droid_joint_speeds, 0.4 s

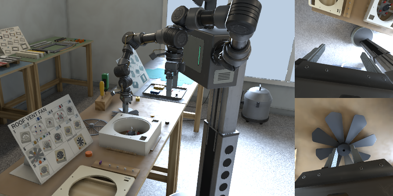R joints 72 59 -122 106 -45 -21 -49, 359 -422 25, 0 0 -100, -1 -100 0, 39. L joints 142 46 -121 130 -75 32 -49, 398 316 456, 0 0 -100, -61 -79 0, 110. Torso joints 929. Base. Camera 930 1347 878, -35 -86 -38, -93 37 3

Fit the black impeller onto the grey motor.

[0.31, 0.08, -0.01, 0.35, -0.31, -0.01, 0.29, 1.00, 0.00, 0.01, 0.00, 0.01, 0.00, -0.01, 0.00, 0.00, 0.002, 0.000, 0.000, 0.000]
